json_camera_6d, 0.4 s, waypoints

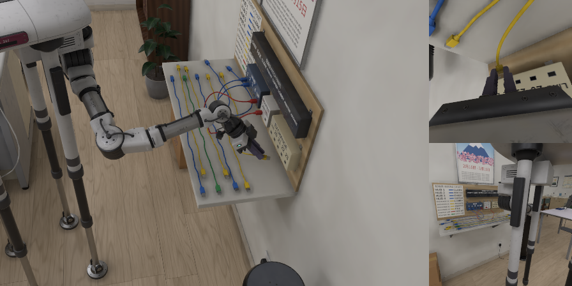R 160 38 1571, 64 63 44, 18 -68 71, 14. Base. Camera 1988, 8 -72 -69
{"arm": {"position": [0.160, 0.038, 1.571], "rotation": [-0.745, 0.381, 0.548, 0.180, -0.676, 0.715], "gripper": 0.014}, "base": [0.000, 0.000, 0.000]}

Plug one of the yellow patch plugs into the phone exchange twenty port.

{"arm": {"position": [0.149, 0.002, 1.578], "rotation": [-0.752, 0.527, 0.396, -0.118, -0.698, 0.706], "gripper": 0.000}, "base": [0.000, 0.000, 0.000]}
